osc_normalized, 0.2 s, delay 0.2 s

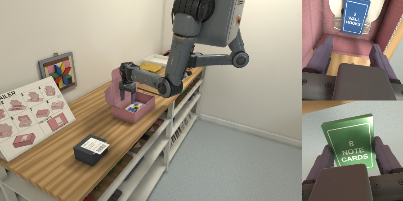R 231 -195 992, 0 0 -100, 0 -100 0, 72. L 437 85 967, 1 1 -100, -100 0 -1, 68. Base. Camera -234 1028 1586, 42 -78 -47, -87 -49 3

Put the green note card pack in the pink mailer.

[0.192, 0.128, 0.038, 0.038, 0.058, 0.386, -0.33, -0.002, 0.273, 0.093, -0.007, -0.005, 0.014, 0.07, 0.000, 0.000, 0.000]
